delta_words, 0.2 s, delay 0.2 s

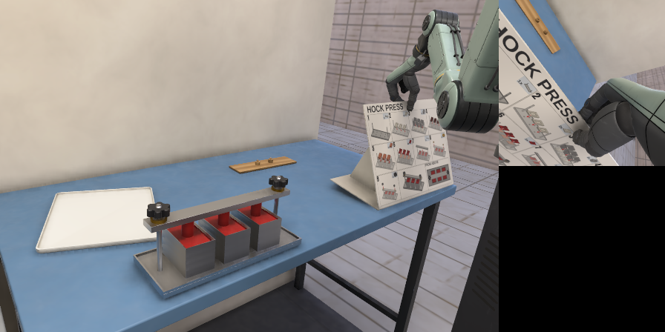R 505 180 1162, 39 91 12, -58 15 80, 0, tips 19 47 147, 29 62 149, 7 64 149, -13 51 68. Base. Camera 448, 2 33 94, 100 -6 0

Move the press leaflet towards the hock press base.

R right 27 up 18 near 37 tipaway 0 open 1t505525489i499488495m500486492r500500500
